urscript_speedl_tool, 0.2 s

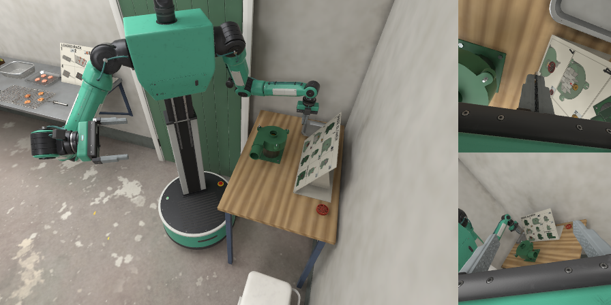R -331 534 585, 97 12 22, 16 40 -90, 110. L 407 955 1168, -1 100 -1, 98 1 -20, 2. Base. Camera 1151, -1 72 70, 100 2 0

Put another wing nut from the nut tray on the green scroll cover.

speedl(in_tool([-0.004, 0.014, -0.022, 0.00, 0.00, 0.00]), a=5) # right
rq_move(0) # right
speedl(in_tool([-0.013, -0.011, -0.010, -0.01, 0.01, 0.00]), a=5) # left
rq_move(254) # left
set_base([0.046, -0.225, 0.07])
